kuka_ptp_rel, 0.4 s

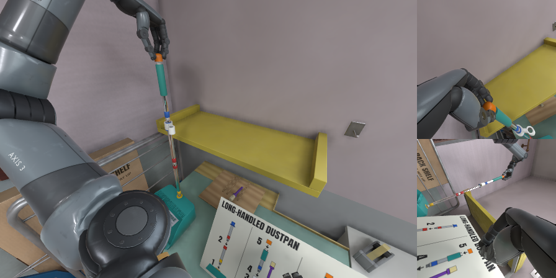R joints 56 67 -108 130 -93 -44 119, 327 40 1072, 61 60 -52, -3 67 74, 0, tips 15 38 123, 24 48 124, 6 50 124, -13 51 121. L joints 76 131 -30 88 116 -101 12, 314 549 1547, 5 -7 -100, -97 -25 -3, 15, tips 17 -30 123, 25 -61 125, 6 -62 124, -13 -56 121. Torso joints 776. Head 50 31. Camera 108 69 1554, 55 66 -52, 77 -64 0

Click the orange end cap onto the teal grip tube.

R: GRIP(0.4)
L: PTP_REL {A1 0.62, A2 1.06, A3 -1.58, A4 1.11, A5 0.77, A6 1.05, A7 -0.14}
L: GRIP(0.1)
L: SET_thumb({thumb_x -0.1, thumb_y 1.9, thumb_z 1.0})
L: SET_index({index_x 0.0, index_y 1.1, index_z -1.1})
